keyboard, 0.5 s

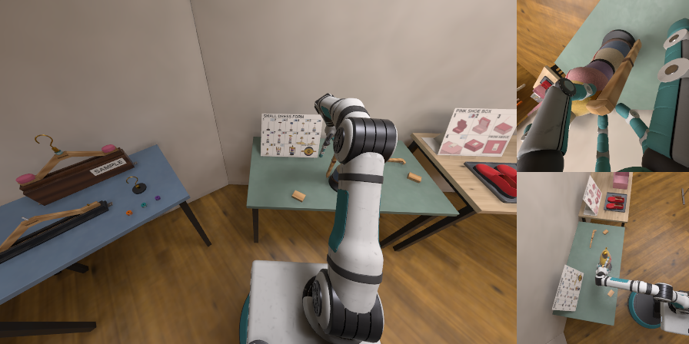R 424 563 680, 58 81 -1, 2 -1 100, 45, tips 0 -30 147, 113 -37 129, 18 25 147, -18 25 147, -112 -37 129. Base. Camera 897, 0 76 65, 100 0 0

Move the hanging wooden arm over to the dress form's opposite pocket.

> w1 x17 thumb 0 9 0 middle -5 -7 0 ring 6 -9 -1
